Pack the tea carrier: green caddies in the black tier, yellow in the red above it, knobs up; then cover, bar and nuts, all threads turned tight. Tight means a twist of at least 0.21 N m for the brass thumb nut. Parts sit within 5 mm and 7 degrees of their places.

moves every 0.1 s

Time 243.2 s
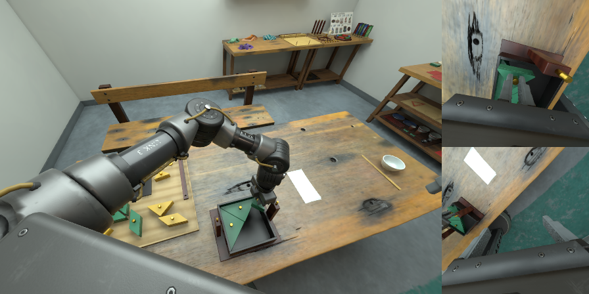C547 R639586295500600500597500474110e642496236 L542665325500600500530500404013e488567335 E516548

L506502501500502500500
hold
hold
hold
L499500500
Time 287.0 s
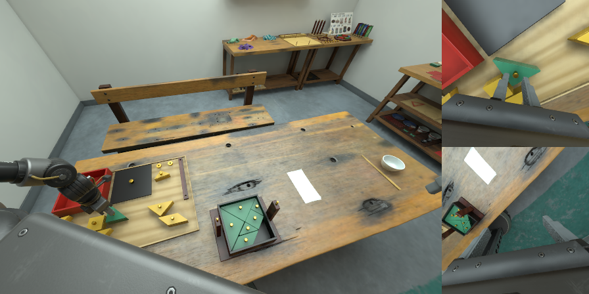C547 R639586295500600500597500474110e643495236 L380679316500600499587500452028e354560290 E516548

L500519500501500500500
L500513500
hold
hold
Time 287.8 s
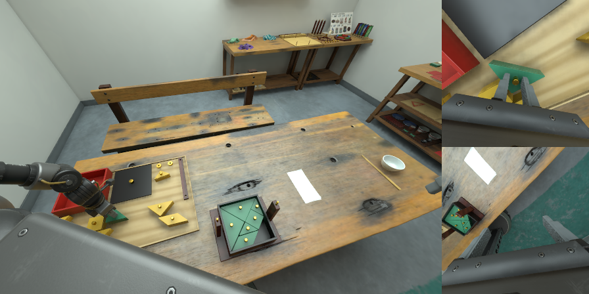C547 R639586295500600500597500474110e643495236 L380685316500600500587500451018e356562293 E516548

hold
hold
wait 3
L500495500
L501489500
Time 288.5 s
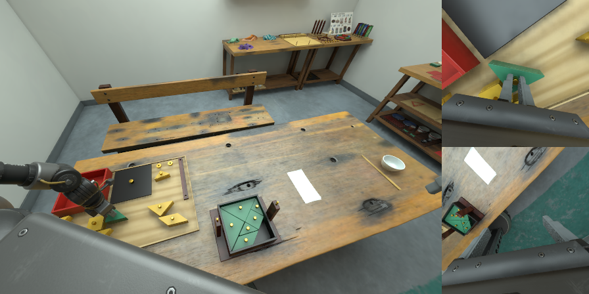C547 R639586295500600500597500474110e643495236 L380684316500600500587500452013e356562293 E516548

L503483501500499500500
L507480502500498500500
L515481507500496500500
L525484510500494501500
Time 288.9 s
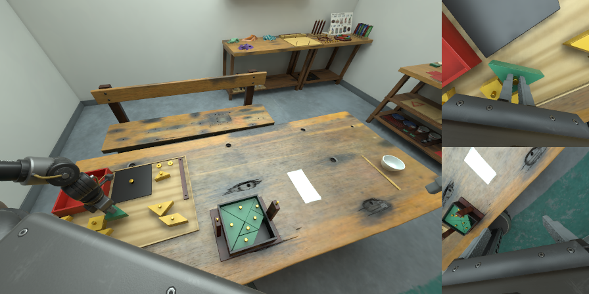C547 R639586295500600500597500474110e643495236 L384676318500600501589500455013e354559290 E516548

L538485515500491500500
L548486518500488500500
L558486520499485500500
L564486520499484500500
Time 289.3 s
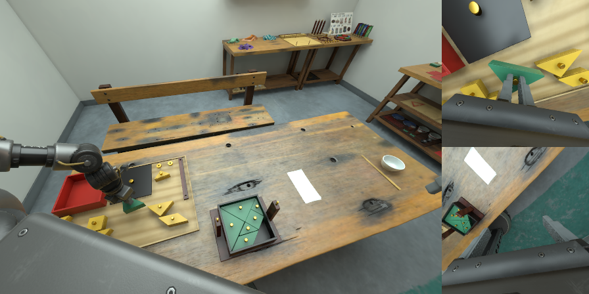C547 R639586295500600500597500474110e643495236 L404671325500600500596500472013e360561301 E516548

L566487517500483500500
L566490514500482500500
L566493511500482500500
L566494509500483500500
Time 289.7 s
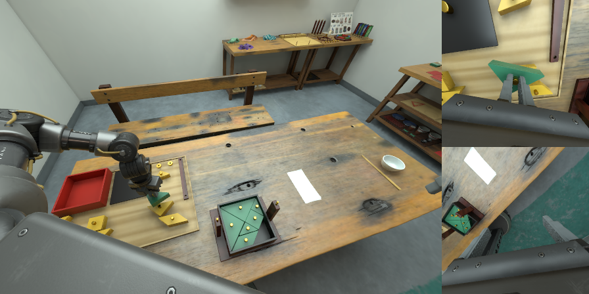C547 R639586295500600500597500474110e643495236 L428667331500600500600500493013e377566321 E516548

L565494506500483500500
L565494503500483500500
L565495499500482500500
L564495496500482500500
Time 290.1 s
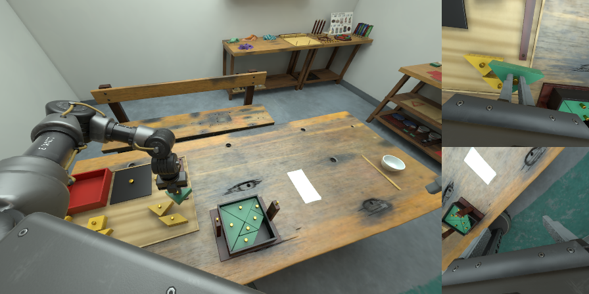C547 R639586295500600500597500474110e643495236 L454665333500600500599500517013e400570337 E516548

L565495493500482500500e569498526
L564495491500483500500e572492522
L563495488500483500500e572490516
L562495484500482500500e571492509
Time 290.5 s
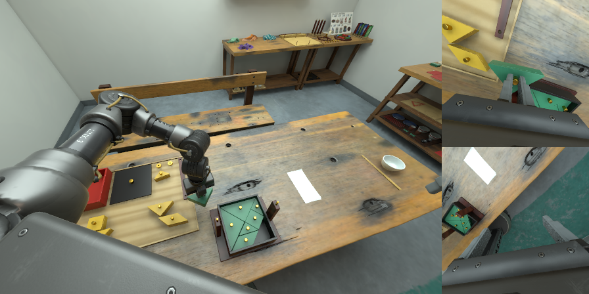C547 R639586295500600500597500474110e642495236 L483663329499600500590500543013e428568346 E516548

L562497482500482500500e571498502
L562499479500483499500e569501496
L561501475500483499500e568497492
L560501473500483499500e568498486
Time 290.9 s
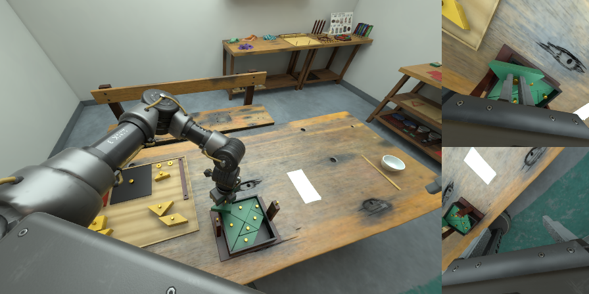C547 R639587295500600500597500474110e643495236 L509663320500600500577500564013e457567346 E516548

L561502470500482500500
L561501467500482500500e564503476
L556502466500484500500e560500473
L551502467500486499500e554500471
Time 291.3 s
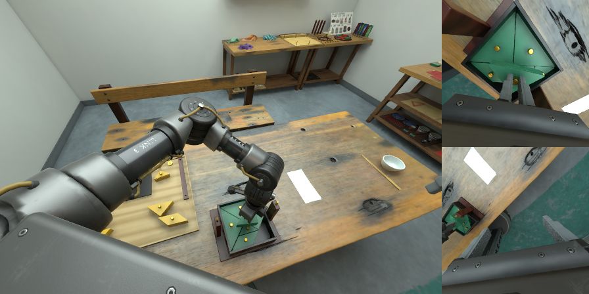C547 R639587295500600500597500474110e642495236 L533664308499600500560501580013e483568337 E516548

L542502471500488499500
L532502476500490500500
L521503484500493500500
L513503490500496499500
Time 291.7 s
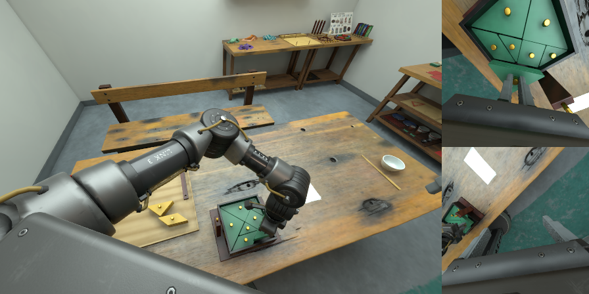C547 R639587295500600500597500474110e642495236 L545665299499600500549501587013e498570328 E516548

L506502496
hold
hold
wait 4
L500501500
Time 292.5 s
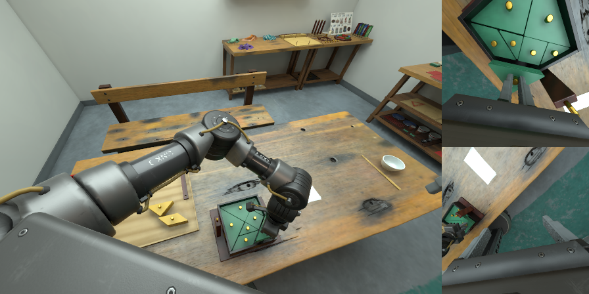C547 R639587295500600500597500474110e643495236 L546666299500600500548500587013e499571327 E516548

L500503500
L499507500
L499510500
L499513500
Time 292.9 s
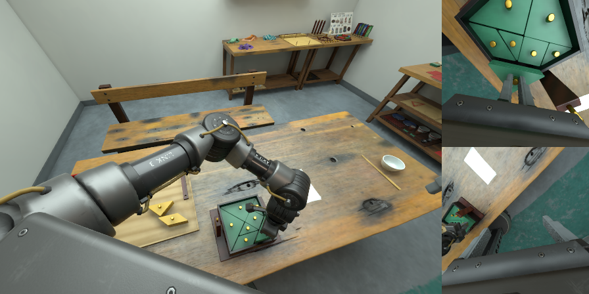C547 R639587295500600500597500474110e643495236 L546668299500600500548500587013e499573327 E516548

L500515500
L500516500
L500516499
L499516500
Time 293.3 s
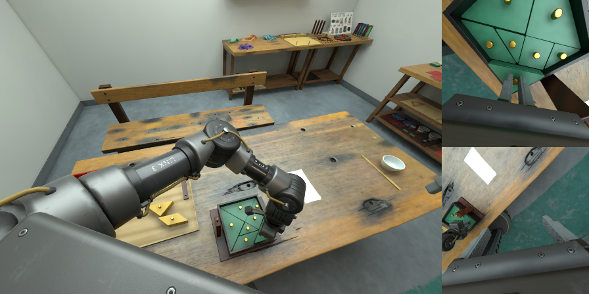C547 R639587295500600500597500474110e643495236 L546675299500600499548500588013e499577325 E516548

L499514500501500500500
L500512500
L500510500
L500507500e498511497
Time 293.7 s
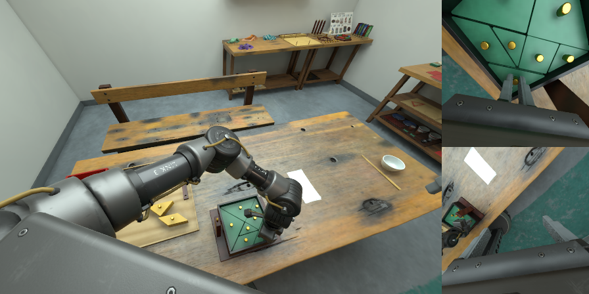C547 R639587295500600500597500474110e643495236 L546680299500600500548500588013e499581323 E516548

L500504499e497511498
L500502500e498507499
hold
hold
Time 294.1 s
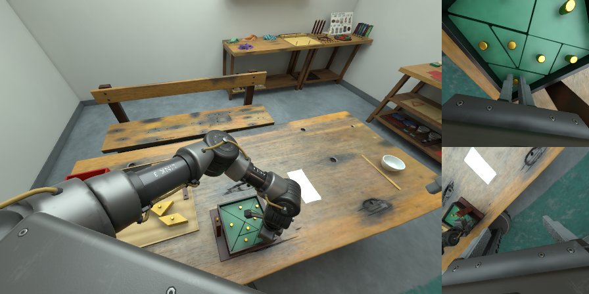C547 R639586295500600500597500474110e643495236 L546681299500600500548500587013e498584323 E516548

hold
L499500500500500501510
L499500500500500500508
L500500500500500500500
hold
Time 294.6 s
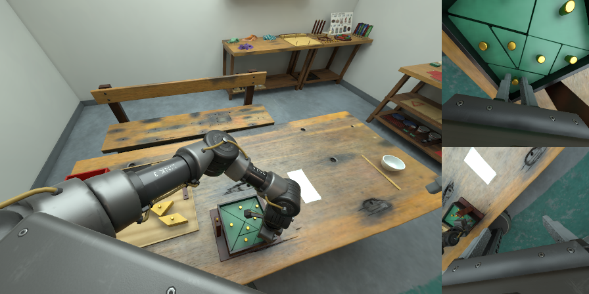C547 R639586295500600500597500474110e643495236 L546681299500600500548500588021e498584323 E516548

hold
hold
L500497500
L499492500
L499484500
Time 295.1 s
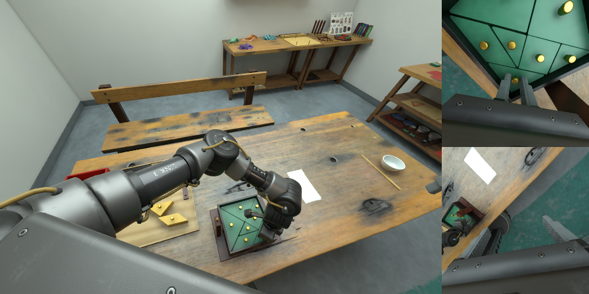C547 R639586295500600500597500474110e642495236 L546680299500600500548500588021e498583323 E516548

L499476500
L494471502500499500503
L487470505
L477471509500498500500e484471521
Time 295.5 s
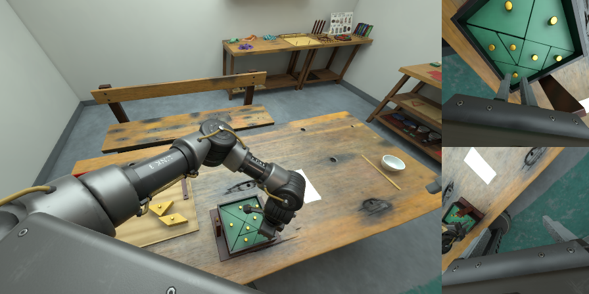C547 R639586295500600500597500474110e642495236 L544669299500600500548500588024e496577328 E516548

L465472513500496500500e478465525
L454473516500494501500e470461528
L443473519499493501500e456466531
L435472521499493500500e444470531
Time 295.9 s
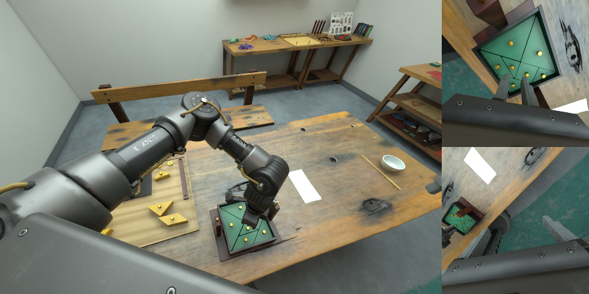C547 R639587295500600500597500474110e642495236 L526658305500600501541499591024e483562338 E516548

L431473521499493500500
L429480520500492501500
L430492518500492501500
L430502517499492501500
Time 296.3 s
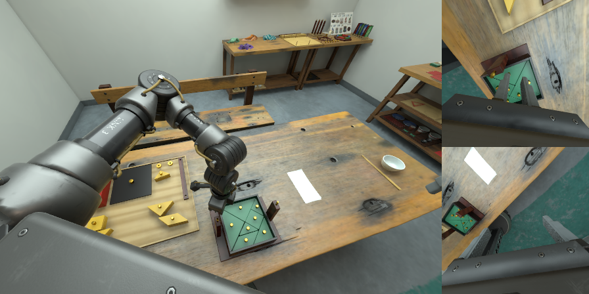C547 R639586295500600500597500474110e643495236 L499650313500600501531499595024e457555348 E516548

L428506517499492501500e420502506
L429508516500492500500e419503498
L428508514500492500500e415501491
L428508512500492500500e412505481
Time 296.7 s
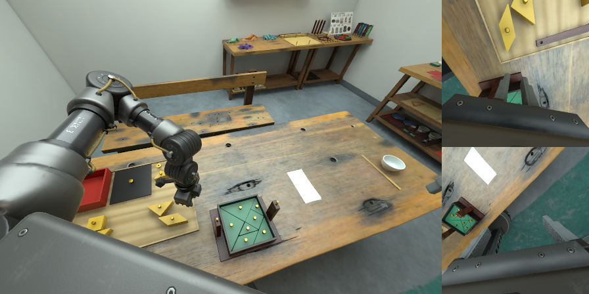C547 R639586295500600500597500474110e643495236 L469652319500600500520500598024e423556347 E516548

L430508511500492500500e413507471
L429508510500492501500
L430507509500492501500
L429508508500492500500
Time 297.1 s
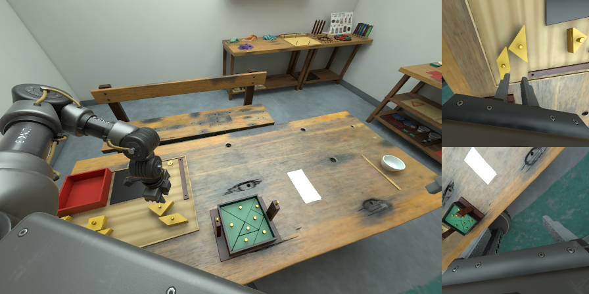C547 R639586295500600500597500474110e643495236 L441655323500600500509500600024e388558332 E516548

L428508507500492500500
L429508505500493500500
L428508505500492501500
L428508504501492501500
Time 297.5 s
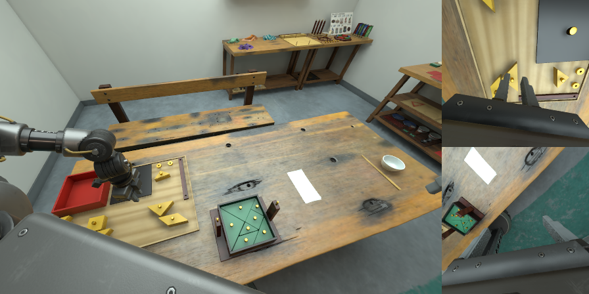C547 R639586295500600500597500474110e643495236 L412659325500600499499501600024e364557307 E516548

L429507503501492500500
L429508501500492500500
L427508500500492500500
L429508499501492500500
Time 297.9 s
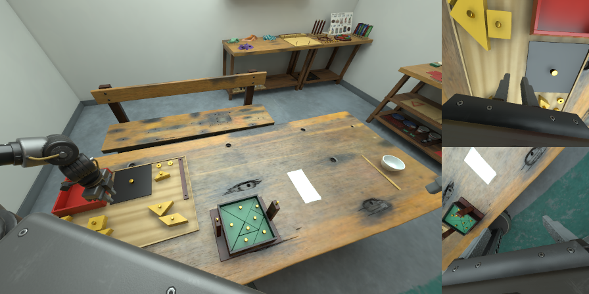C547 R639586295500600500597500474110e643495236 L383662325500600499487501599024e353556287 E516548

L428508498501492501500
L430507497500493501500
L435507496500493501500
L444507496500494500500
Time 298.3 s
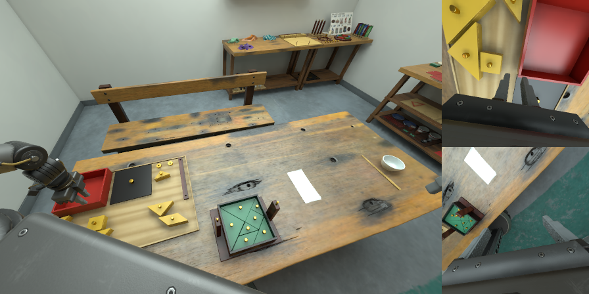C547 R639586295500600500597500474110e643495236 L354665323500600499477501597024e350555278 E516548

L455508496500495500500
L466508497500496501500
L479508498
L488506499
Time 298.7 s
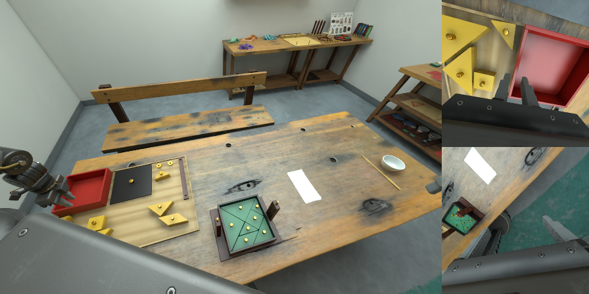C547 R639586295500600500597500474110e643495236 L341668322500600499472501596024e350555279 E516548

hold
L499500500
hold
hold
hold
